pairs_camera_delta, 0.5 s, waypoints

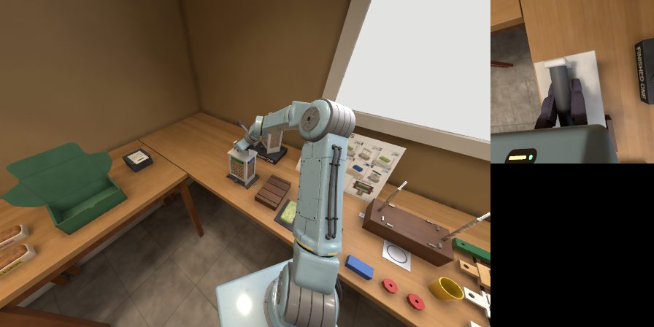R -19 -83 847, -48 38 79, 60 -53 61, 19. Base. Head -17 41. Camera 705, 0 -75 -66

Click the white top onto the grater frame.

position x=+0 y=+1 z=+1 rotation rx=+0.6 ry=+0.1 rz=-0.1 grip=+20 | base forward=+0 left=+0 turn_left=+0.0
